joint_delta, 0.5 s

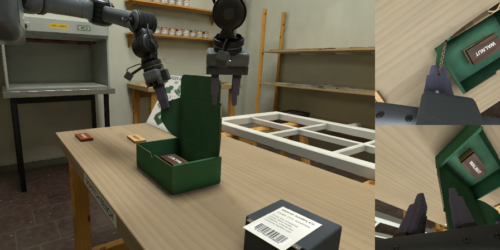R joints 99 55 -104 103 -63 7 80, 526 -245 251, 17 28 -95, -86 51 -1, 38. L joints 90 30 -102 108 -62 -16 127, 490 57 194, 27 -21 -94, -61 -79 1, 2. Torso joints 489. Camera 124 -830 339, 44 87 -22, 89 -45 2

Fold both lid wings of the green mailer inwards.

R551249435165422713097530 L499501500502502498501498 T499
